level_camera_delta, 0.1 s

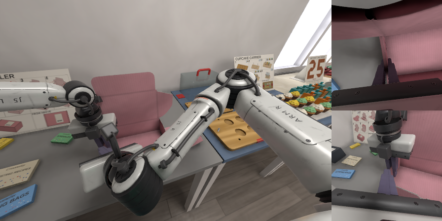R -210 328 214, -65 52 56, 74 27 62, 0. L -236 402 268, 0 100 0, 96 0 29, 8. Base. Camera 439, 0 60 80, 100 0 0

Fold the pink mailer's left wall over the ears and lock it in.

R498511503500500500500 L500503500500500500497 B500500500
